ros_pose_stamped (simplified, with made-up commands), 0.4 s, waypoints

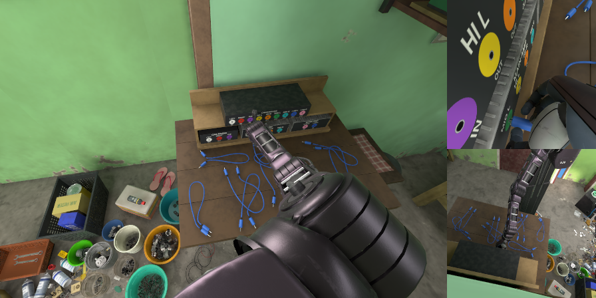R 466 -524 41, 70 -1 -71, -50 -71 -49, 10, tips 14 23 91, 14 56 91, 6 36 63, -9 34 56, -18 33 50. Base. Head -41 54. Camera 106 -51 745, 45 -38 -81, -65 -76 0
pose: {position: {x: 0.4661, y: -0.5239, z: 0.0408}, orientation: {x: -0.855, y: 0.352, z: -0.352, w: 0.142}}
gripper: {position: 0.0097}
thumb: {thumb_x: 0.0142, thumb_y: 0.0234, thumb_z: 0.0907}
index: {index_x: 0.0144, index_y: 0.0558, index_z: 0.0912}
middle: {middle_x: 0.0057, middle_y: 0.0356, middle_z: 0.0627}
ring: {ring_x: -0.0088, ring_y: 0.0338, ring_z: 0.0558}
little: {little_x: -0.0178, little_y: 0.0325, little_z: 0.0499}
base: {forward: 0.0000, left: 0.0000, turn_left: 0.000}
head: {pan: -0.711, tilt: 0.940}

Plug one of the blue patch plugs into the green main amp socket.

pose: {position: {x: 0.4596, y: -0.5187, z: 0.0360}, orientation: {x: -0.850, y: 0.350, z: -0.366, w: 0.143}}
gripper: {position: 0.0104}
thumb: {thumb_x: 0.0143, thumb_y: 0.0230, thumb_z: 0.0907}
index: {index_x: 0.0143, index_y: 0.0556, index_z: 0.0912}
middle: {middle_x: 0.0050, middle_y: 0.0374, middle_z: 0.0670}
ring: {ring_x: -0.0090, ring_y: 0.0339, ring_z: 0.0559}
little: {little_x: -0.0175, little_y: 0.0325, little_z: 0.0500}
base: {forward: 0.0001, left: -0.0001, turn_left: 0.001}
head: {pan: -0.710, tilt: 0.940}
